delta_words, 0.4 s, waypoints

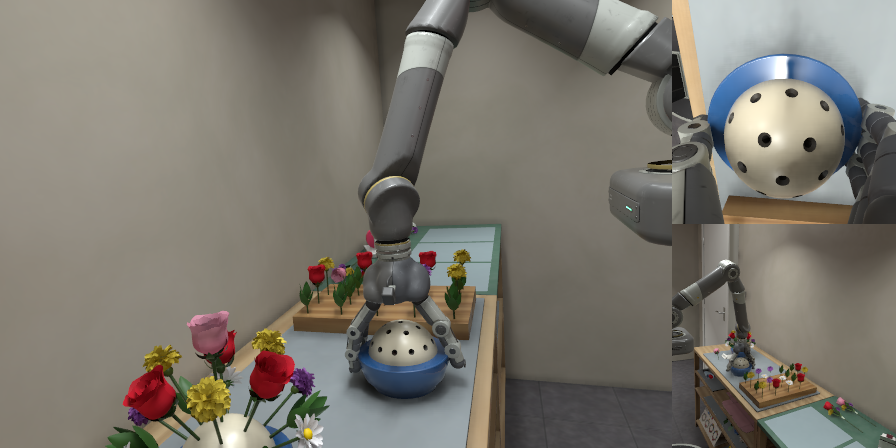R 85 365 767, 2 100 -1, -95 2 30, 152, tips 0 -91 176, 30 81 178, 0 86 177, -30 80 178. Base. Camera 426, -1 16 99, 100 9 0

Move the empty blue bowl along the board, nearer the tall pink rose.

R right 1 up 1 near 1 tipaway 0t500493497i500506501m500507500r500506501 B500500500
